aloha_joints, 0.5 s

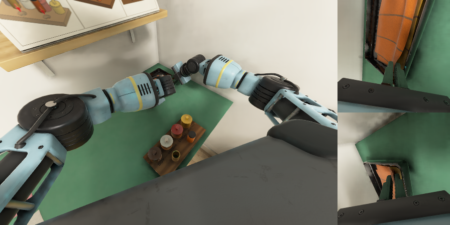R joints 97 36 -73 67 75 -44 88, 736 -229 34, 57 36 -74, -66 -35 -67, 8. L joints 112 -13 -106 57 51 -85 17, 632 -46 35, 57 35 -74, -65 -35 -67, 6. Torso joints 372. Base. Head -19 54. Camera 196 -24 483, 55 -19 -81, -32 -95 0
[1.963, -0.224, -1.857, 0.989, 0.891, -1.492, 0.297, 0.05, 1.686, 0.633, -1.267, 1.173, 1.310, -0.765, 1.541, 0.07, 0.372, 0.000, 0.000, 0.000, -0.330, 0.948]

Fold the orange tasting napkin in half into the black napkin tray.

[2.008, -0.216, -1.844, 1.038, 0.947, -1.523, 0.302, 0.13, 1.712, 0.670, -1.265, 1.240, 1.296, -0.820, 1.583, 0.13, 0.371, 0.000, 0.000, 0.001, -0.330, 0.948]
